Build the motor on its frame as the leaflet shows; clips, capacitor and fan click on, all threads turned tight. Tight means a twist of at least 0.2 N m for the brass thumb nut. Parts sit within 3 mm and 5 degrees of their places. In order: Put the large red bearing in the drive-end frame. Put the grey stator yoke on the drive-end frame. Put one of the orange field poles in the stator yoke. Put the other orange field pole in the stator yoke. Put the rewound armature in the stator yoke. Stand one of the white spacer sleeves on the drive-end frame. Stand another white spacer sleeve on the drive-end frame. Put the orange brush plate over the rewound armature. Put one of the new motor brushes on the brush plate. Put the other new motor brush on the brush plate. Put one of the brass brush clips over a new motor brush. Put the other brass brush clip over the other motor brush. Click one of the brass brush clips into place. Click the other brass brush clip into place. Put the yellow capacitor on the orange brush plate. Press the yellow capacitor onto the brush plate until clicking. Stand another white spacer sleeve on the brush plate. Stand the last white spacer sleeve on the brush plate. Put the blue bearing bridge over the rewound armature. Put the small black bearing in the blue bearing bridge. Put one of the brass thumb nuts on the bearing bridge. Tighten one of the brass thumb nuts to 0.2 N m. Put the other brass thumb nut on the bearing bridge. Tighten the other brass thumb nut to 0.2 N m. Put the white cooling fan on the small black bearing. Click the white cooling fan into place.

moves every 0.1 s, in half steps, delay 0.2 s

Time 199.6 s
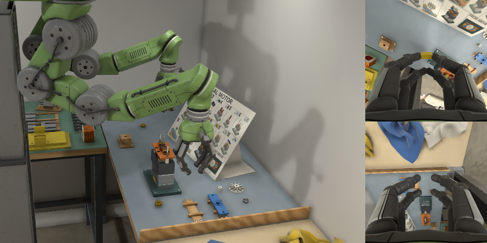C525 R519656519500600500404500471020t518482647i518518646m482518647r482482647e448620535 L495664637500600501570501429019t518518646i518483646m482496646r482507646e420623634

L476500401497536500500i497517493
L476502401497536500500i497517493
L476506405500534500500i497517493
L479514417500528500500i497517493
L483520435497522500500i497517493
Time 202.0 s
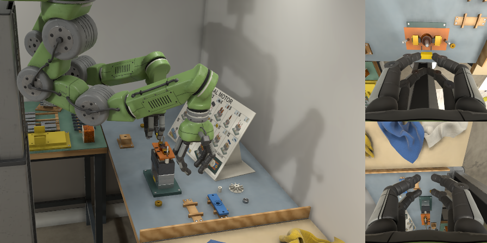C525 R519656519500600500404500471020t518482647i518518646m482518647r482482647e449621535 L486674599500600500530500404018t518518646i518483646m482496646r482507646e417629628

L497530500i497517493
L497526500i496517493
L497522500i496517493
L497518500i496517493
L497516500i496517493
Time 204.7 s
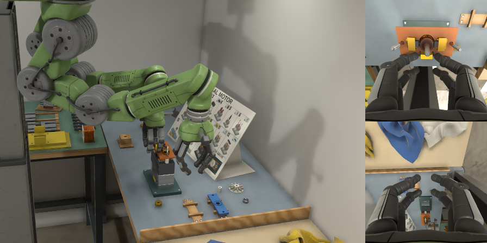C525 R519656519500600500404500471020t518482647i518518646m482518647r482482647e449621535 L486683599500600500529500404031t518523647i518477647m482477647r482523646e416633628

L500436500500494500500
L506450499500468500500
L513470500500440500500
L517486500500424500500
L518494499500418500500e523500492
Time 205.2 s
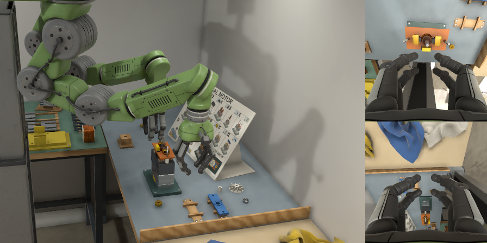C525 R519656519500600500404500471020t518482647i518518646m482518647r482482647e449621535 L487670599500600500550500413032t518524647i518476647m482476647r482524647e419628627

L518498499500416500500e520500493
L518498499500416500500e520500493
L518500499500416500500e520502493
L518498499500416500500e519498494
L517498500500416500500e519500494
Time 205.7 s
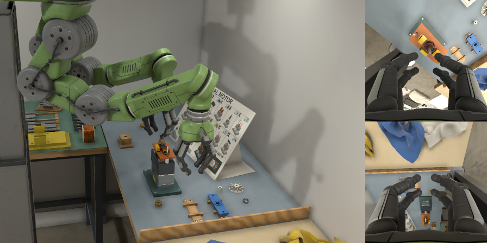C525 R519656519500600500404500471020t518482647i518518646m482518647r482482647e449621535 L492669598500600500593500464032t518524647i518476647m482476647r482524647e424628625

L517502500500420503500e522498494
L516520502499442519500e542486494
L513538502491468536500e561474495
L510546503489486539500e567476497
L508544503488496533500
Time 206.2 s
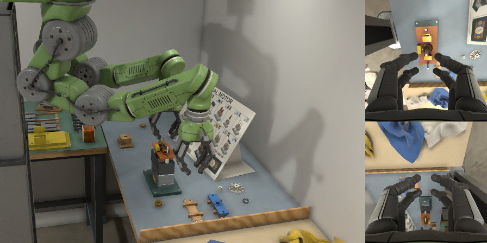C525 R518656519500600500404500471020t518482647i518518646m482518647r482482647e448620535 L497672598490600498596510527032t518524647i518476647m482476647r482524647e434625624

L502534504491500518500
L498526503
L494520501
L494518501
L496518502
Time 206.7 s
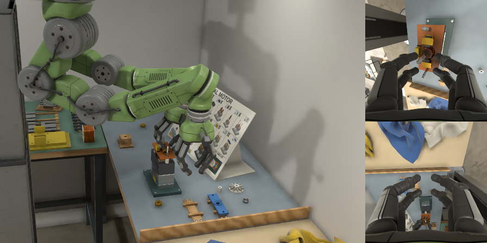C525 R519656519500600500404500471020t518482647i518518646m482518647r482482647e448620535 L499682598471595490590531529032t518524647i518476647m482476647r482524647e442625624

L499520502i500501500
L496526502
L494532501i500504500
L492532501t500504502i500506501r500503501
L490528500t500506502i500508501
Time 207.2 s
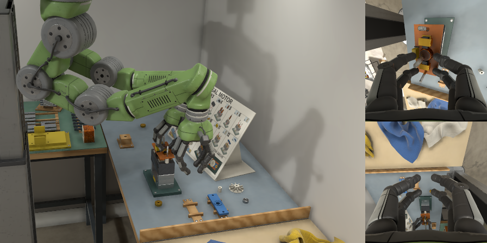C525 R518656519500600500404500471020t518482647i518518646m482518647r482482647e449620535 L499683598472595491591530529033t518521645i518471646m482476647r482522646e443626624

L490508500t500507503i500509501r500505502
L490490500t500508503i500510501r500506502
L493490500t500507503i500509501
L496492502t500503501r500501500
Lt500498499i500499500r500499499e500484500
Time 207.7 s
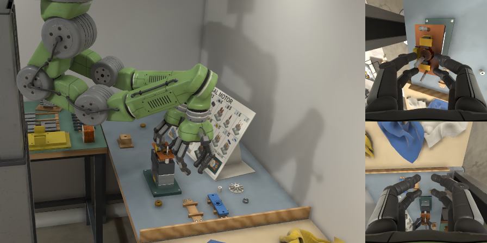C525 R519656519500600500404500471020t518482647i518518646m482518647r482482647e449621535 L498683598471595491591531529032t518527648i518479647m482476647r482526647e442626624

Li500496500
Lt500497499r500498500
L497496500r500499500
L500482500501500498500
L497466500503500492500
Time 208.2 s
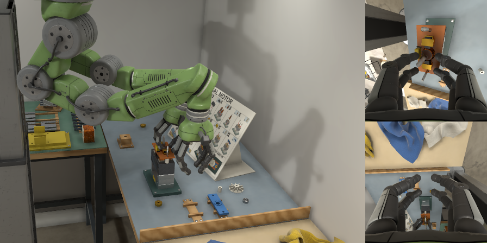C525 R518656519500600500404500471020t518482647i518518646m482518647r482482647e448620535 L498682598471595490591530529032t518525647i518477647m482476647r482525647e441625624

L493454500508500476500
L487450498513500462500
L487454498513500462500
L488466499509500472500
L494482501503500485500
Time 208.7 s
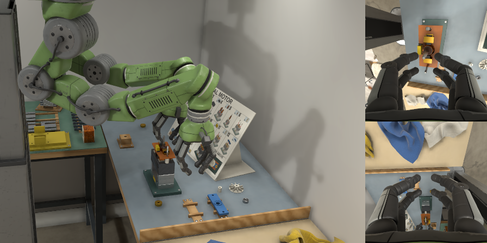C525 R519656519500600500404500471020t518482647i518518646m482518647r482482647e448620535 L498672598490599497595510531032t518524647i518476647m482476647r482524647e430625624

hold
hold
L499502502502500501500
hold
hold
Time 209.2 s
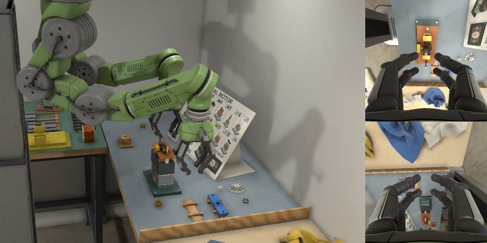C525 R519656519500600500404500471020t518482647i518518646m482518647r482482647e449620535 L497669598500600499595500531032t518524647i518476647m482476647r482524647e427626625

hold
L497498500
L500494510t500494500i500506500m500505500r500495500
L504488528
L507484555m500505500r500495500
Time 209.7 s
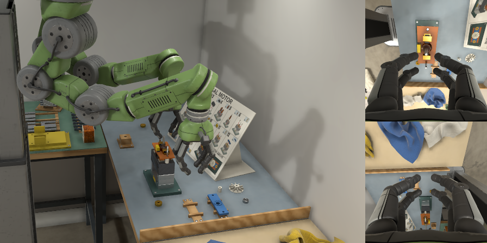C525 R518656519500600500404500471020t518482647i518518646m482518647r482482647e448620535 L497669598500600500595500531031t518524647i518476647m482476647r482524647e427626625

L512486578t500497499i500505498m500504499r500496499
L513492597t500499500i500500499m500501500r500498500
L514496605
L516498609
L516500609
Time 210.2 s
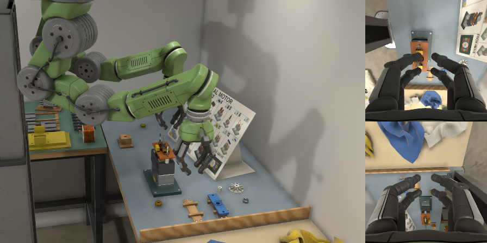C525 R519656519500600500404500471020t518482647i518518646m482518647r482482647e448620535 L500666616500600500595500531018t518518647i518483646m482482646r482518646e427623630

L514500609
L509502609
L499508609
L488516608501500498500
L473524604
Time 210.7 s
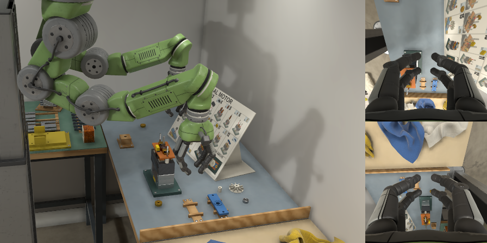C525 R519656519500600500404500471020t518482647i518518646m482518647r482482647e448620535 L504667645500600499595500531020t518518647i518482646m482482647r482518646e430622638

L460530598
L451536590
L441540583
L436542577
L433544575
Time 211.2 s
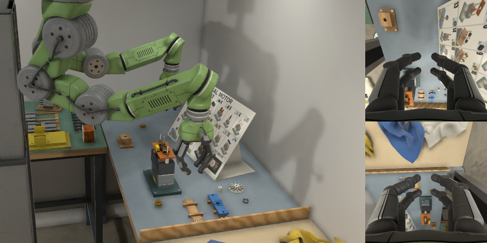C525 R519656519500600500404500471020t518482647i518518646m482518647r482482647e448620535 L496674671500600499595500531020t518518647i518482646m482482647r482518646e424626643

L431546573
L433546575
L433546575
L433544575
L433544575
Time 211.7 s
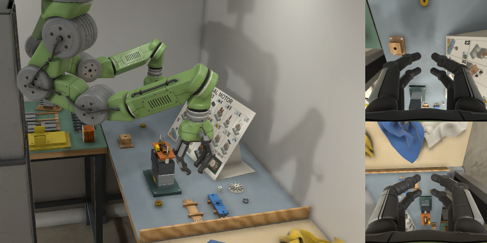C525 R519656519500600500404500471020t518482647i518518646m482518647r482482647e448620535 L476688693500600499595500531020t518518647i518482646m482482647r482518646e416631645

L433544575
L433546575
L433546575
L433544575
L433544575
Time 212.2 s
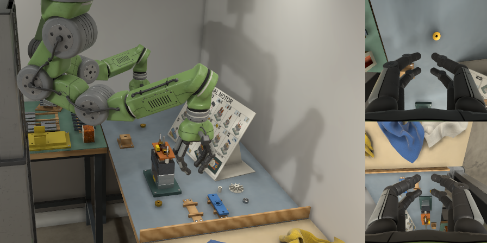C525 R519656519500600500404500471020t518482647i518518646m482518647r482482647e448620535 L459700713501600499595500531020t518518647i518482646m482482647r482518646e414634651

L436542570
L442538562
L453530550
L467520535
L480510520
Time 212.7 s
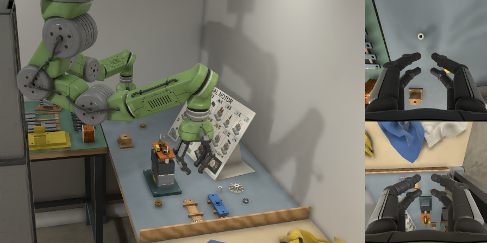C525 R519656520500600500404500471020t518482647i518518646m482518647r482482647e448620535 L444710729500600499595500531020t518518647i518482646m482482647r482518646e414636661

L491502508
L497500500
hold
hold
hold
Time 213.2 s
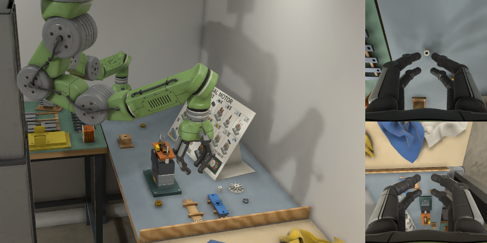C525 R519656519500600500404500471020t518482647i518518646m482518647r482482647e448620535 L441713733500600500595500531020t518518647i518482646m482482647r482518646e414636663

hold
L500498497
hold
L500498497
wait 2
L498512499
L500524500
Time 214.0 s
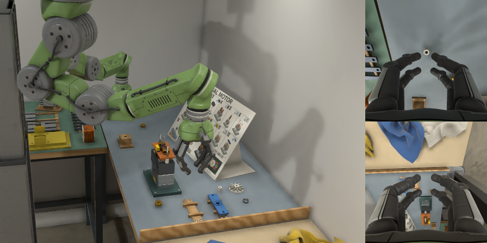C525 R519656519500600500404500471020t518482647i518518646m482518647r482482647e448620535 L441712733500600500595500531020t518518647i518482646m482482647r482518646e414636662

L501528498
L501522498
L498516499
L498510499
L498504499
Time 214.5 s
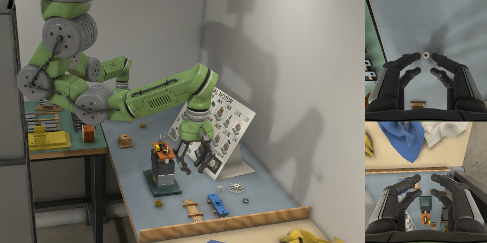C525 R519656520500600500404500471020t518482647i518518646m482518647r482482647e448620535 L441718733500600500595500531020t518518647i518482646m482482647r482518646e414638663

hold
hold
Lt500497500i500502501m500503500r500498500
Lt500494500i500504501m500505500r500495500
Li500504500m500505500
Lt500494500i500506500m500505500r500495500
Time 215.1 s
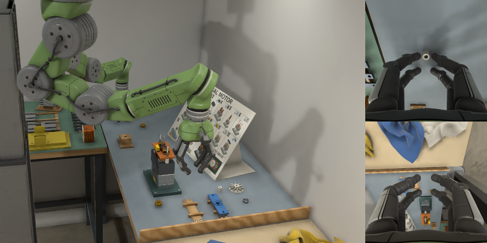C525 R519656519500600500404500471020t518482647i518518646m482518647r482482647e448620535 L441719733500600500595500531018t518516647i518482647m482483647r482517646e414638663

Lt500494500i500506500m500505500r500495500
Lt500499500i500501500m500505500r500495500
Lm500505500r500495500
Lm500505500r500495500
L498500499t500497499i500504499m500501500r500499500
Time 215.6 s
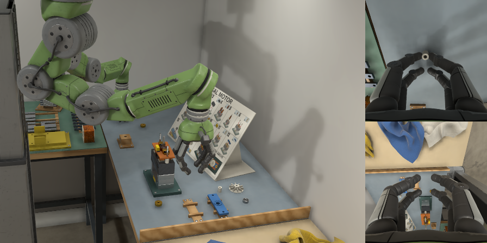C525 R519656519500600500404500471020t518482647i518518646m482518647r482482647e448620535 L441719733500600500595500531011t518511648i518485648m482490647r482509647e414638663

Lt500492497i500510496m500506497r500494497
Lt500488495i500516494m500512494r500488494
Lt500486494i500520492m500515492r500485492
Lt500487494i500519492
Li500519492
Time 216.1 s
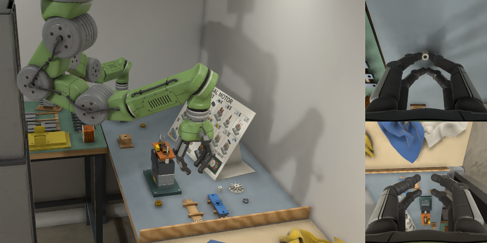C525 R519656519500600500404500471020t518482647i518518646m482518647r482482647e448620535 L441719733500600500595500531008t518510647i518486647m482494646r482506646e414638663

hold
hold
L498478499
L500454497
L510432487
L521422468
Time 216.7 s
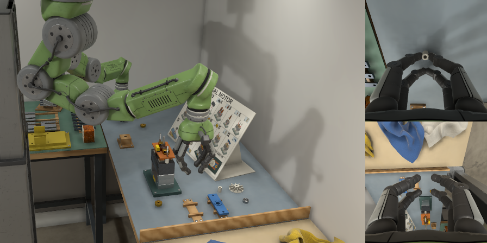C525 R519656520500600500404500471020t518482647i518518646m482518647r482482647e448620535 L441715733500600500595500531007t518510647i518486647m482494646r482505645e414637662

L537424450
L550434435
L560446425
L564456420
L565462419
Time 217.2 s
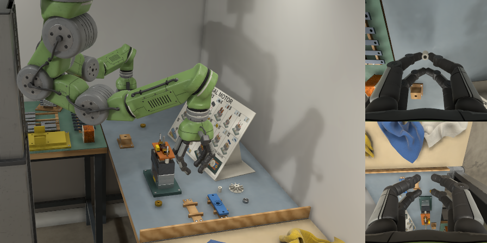C525 R518656519500600500404500471020t518482647i518518646m482518647r482482647e448620535 L450698722500600501595499531007t518510647i518486647m482494646r482505645e413634653

L565464419
L565464419
L565464419
L567464420
L567464420
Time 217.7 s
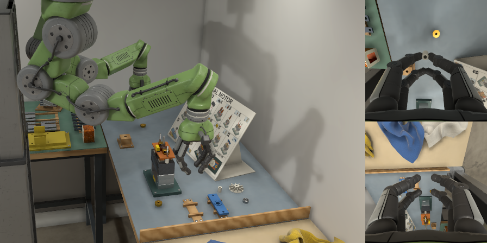C525 R519656519500600500404500471020t518482647i518518646m482518647r482482647e448620535 L468688701500600501595500531007t518510647i518486647m482494646r482505645e414632645

L565462419
L564462420
L564464420
L564464420
L564462420
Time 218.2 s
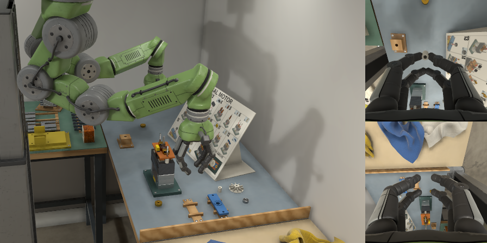C525 R519656519500600500404500471020t518482647i518518646m482518647r482482647e448620535 L485679680500600501595500531007t518510647i518486647m482494646r482505645e419629643

L562464419
L557466416
L551468411
L540472405
L528478399
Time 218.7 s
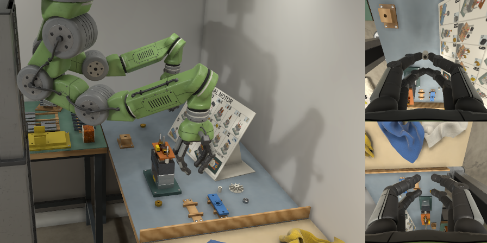C525 R519656519500600500404500471020t518482647i518518646m482518647r482482647e448620535 L502670658500600500595500531007t518510647i518486647m482494646r482505645e430625640

L514484396
L504488394
L494492394
L487496393
L482500393
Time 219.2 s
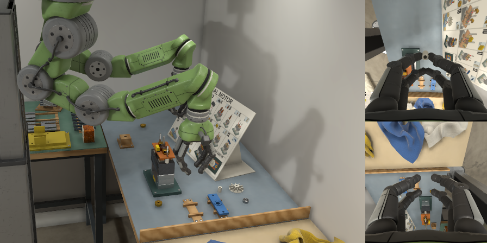C525 R519656519500600500404500471020t518482647i518518646m482518647r482482647e448620535 L507665628500600501595500531007t518510647i518486647m482494646r482505645e433624632

L482500393
L482500393
L483500395
L483502405
L485504419
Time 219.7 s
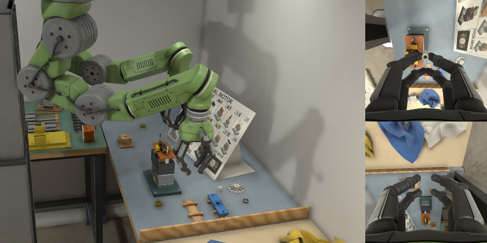C525 R519656519500600500404500471020t518482647i518518646m482518647r482482647e448620535 L503665599500600501595500531007t518510647i518486647m482494646r482505645e434626623

L489510444
L493514470
L496510489
Le499482502
hold
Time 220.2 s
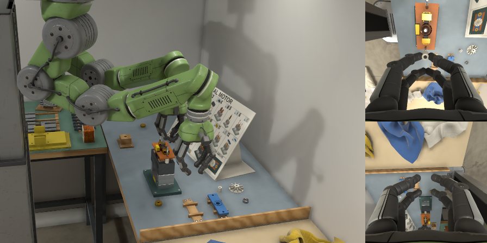C525 R519656519500600500404500471020t518482647i518518646m482518647r482482647e448620535 L501668585500600500595500531007t518510647i518486647m482494646r482505645e435628618

hold
L500512503
L502524501
L502524501
L499518502
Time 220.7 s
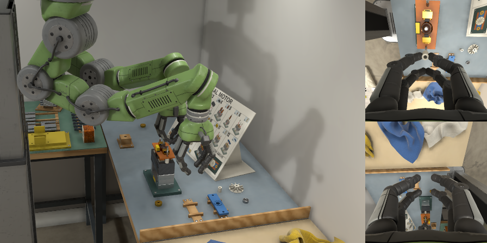C525 R519656519500600500404500471020t518482647i518518646m482518647r482482647e448620535 L502670586500600500595500531007t518510647i518486647m482494646r482505645e435628618

L498516503
L496514502
L497508500
L497502500500502500500
hold
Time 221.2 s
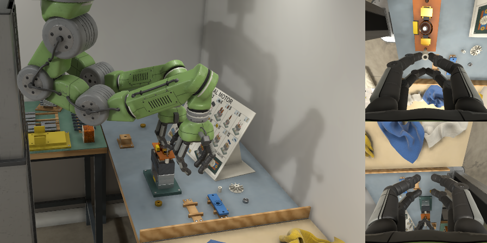C525 R519656519500600500404500471020t518482647i518518646m482518647r482482647e448620535 L502675586500600500595500531007t518510647i518486647m482494646r482505645e434630619

hold
hold
hold
L498498503
Le495490504
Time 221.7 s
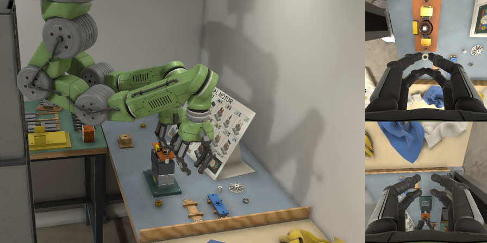C525 R519656519500600500404500471020t518482647i518518646m482518647r482482647e448620535 L502675586500600500595500530007t519510647i518486647m482494646r482505645e434630619

hold
L496500502
hold
hold
L498516503
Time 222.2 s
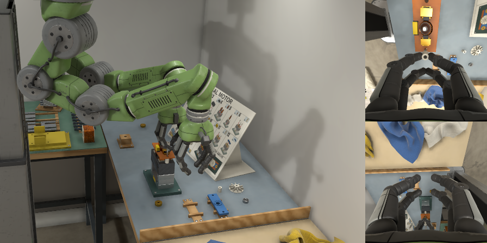C525 R519656519500600500404500471020t518482647i518518646m482518647r482482647e448620535 L502675586500600500595500530007t519510647i518486647m482494646r482505645e434630619

L496532502
L497534500
L497526500
L499520502
L499514502t500491496i500515494m500511495r500490495
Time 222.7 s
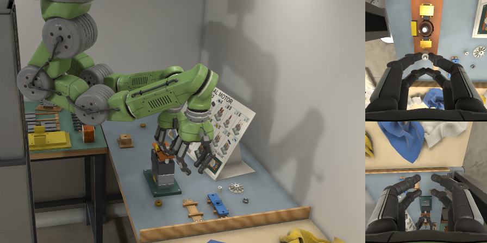C525 R519656519500600500404500471020t518482647i518518646m482518647r482482647e448620535 L502681586500600500595500530007t518510647i518486647m482494646r482505645e433633619

L499506502t500497499i500505499m500504499r500496499
Lt500501500i500499500m500499500r500501500
Lt500501500i500499500m500499500r500501500
Lt500502500i500498500m500498500r500502500
Lt500502500i500498500m500498500r500502500
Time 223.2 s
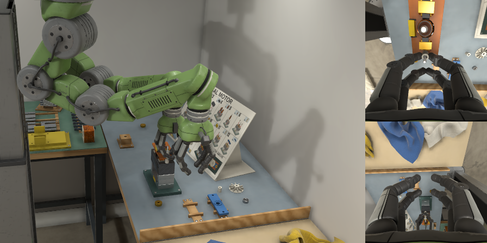C525 R519656519500600500404500471020t518482647i518518646m482518647r482482647e448620535 L502684586500600500595500530011t519511647i518484648m482493646r482507646e433634619

Lt500505500i500495500m500493500r500507500
Lt500506499i500495499m500491500r500509500
Li500498499
Li500501500r500505501
Li500502500
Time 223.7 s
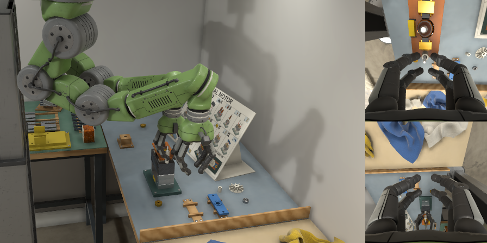C525 R519656519500600500404500471020t518482647i518518646m482518647r482482647e448620535 L502684586500600500595500530022t518518646i518480647m482484646r482516646e433634619

hold
Lm500499500r500501500
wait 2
R501504518 L496478502
R509510539 L496454502
R516516559 L499430504
R517518567 L499420504
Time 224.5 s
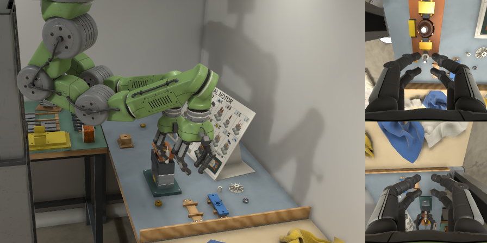C525 R519657521500600500404500471020t518482647i518518646m482518647r482482647e449622536 L502681586500600500595500530021t518518646i518481647m482482646r482518647e433632619

R510514547 L499444504
R501504518 L499478502e507500498
hold
R500502510 L500490510t500497501i500504500m500503501r500497500
R511512546e510506510 L506468539t500498499i500505498m500503499r500496498
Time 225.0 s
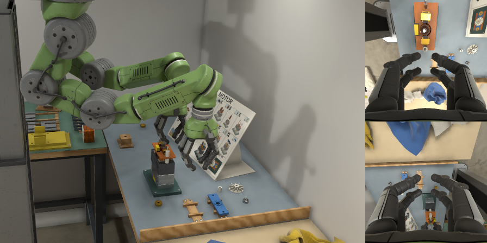C525 R522660532500600500404500471020t518482647i518518646m482518647r482482647e451625538 L502668587500600500595500530021t518518646i518481647m482482646r482518647e435628618

R522524578e517504517 L514454572t500500501i500501500m500501500r500499500e502482511
R526528593 L520460594t500498499i500502499m500502499r500498499
R526530596 L522480605t500494498i500508497m500508497r500493498
R527526595 L523492607t500499500i500499500m500499500r500501500
R526528593 L522500605t500497499i500504499m500504499r500496499
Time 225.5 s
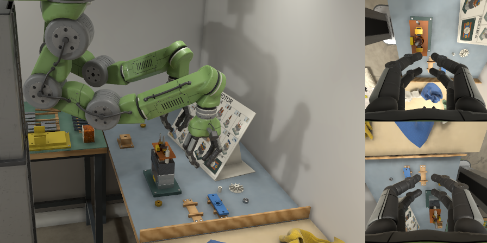C525 R527665548499600500404499471020t518482647i518518646m482518647r482482647e456627542 L506660602500600499595500530015t518516646i518485646m482485646r482515646e436624625

R526528593 L514506605t500502501i500497501m500497501r500503501
R525528591 L507514605t500497499i500505499m500505499r500495499
R525526591 L498524603t500502502i500497502m500497502r500503502
R525526588 L490532602t500502501
R521524580 L480542597
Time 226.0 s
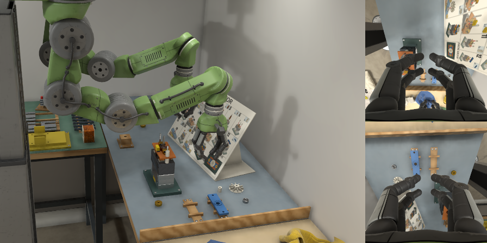C525 R535673572499600500404499471020t518482647i518518646m482518647r482482647e465632551 L510662630500600499595500530008t518513645i518489645m482489645r482511645e436624634

R517520565 L472550591i500498500
R513514547 L464556585
R509508529 L459558579
R502502511 L459560576
L457560575
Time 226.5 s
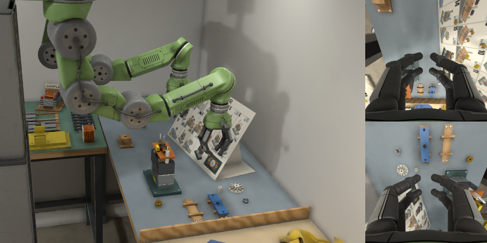C525 R540679590499600500404499471020t518482647i518518646m482518647r482482647e472632558 L503677657500600499595500530014t518515647i518485646m482485647r482515647e429632640

R498498499 L453558577
L447554575
L438548574
L427540568
L419528562
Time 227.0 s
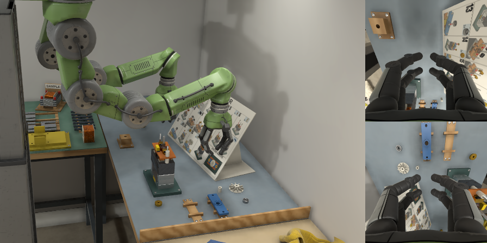C525 R541679591500600500404500471020t518482647i518518646m482518647r482482647e472632558 L490692677500600499595500530014t518515647i518485646m482485647r482515647e421638643

L411520556
R497498498 L406510550
L402504545
L402500542
L403498540
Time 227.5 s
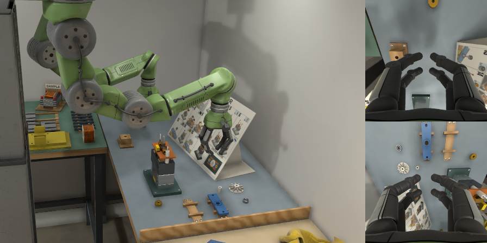C525 R540679591500600500404500471020t518482647i518518646m482518647r482482647e472632558 L469697691501600499595500530014t518515647i518485646m482485647r482515647e410640640

L413498537
L425498531
L445498521
L465498514
L484498505
